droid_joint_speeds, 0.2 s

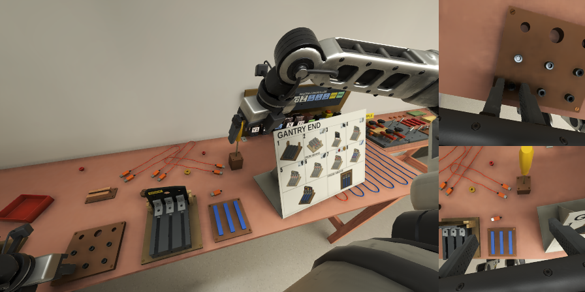R joints 114 70 -96 132 -92 87 -118, 386 -251 311, 37 0 -93, 0 -100 0, 110. L joints 68 73 -103 115 -121 53 -138, 369 320 28, 20 -4 -98, -18 -98 0, 24. Torso joints 483. Base. Camera 118 -35 546, 70 -31 -64, -41 -91 0

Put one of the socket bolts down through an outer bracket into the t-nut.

[0.00, -0.01, 0.00, 0.00, 0.00, 0.00, 0.00, 0.00, 0.00, 0.00, 0.00, -0.01, 0.00, 0.00, 0.00, 0.91, 0.000, 0.000, 0.000, 0.00]
